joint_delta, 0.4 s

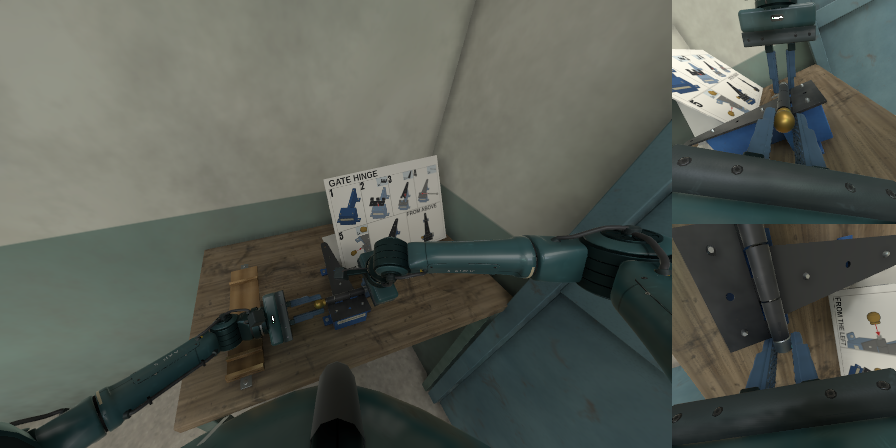R joints 76 33 -101 108 -126 69 -25, 459 -82 71, 33 8 -94, 89 31 34, 18. L joints 13 39 -48 92 -30 36 -157, 415 47 68, 33 -94 0, -74 -26 -62, 22. Torso joints 485. Base. Camera 115 -1 573, 77 0 -64, 0 -100 0

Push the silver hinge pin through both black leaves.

R499496501499501496501482 L504503493498507504524515 B500500500
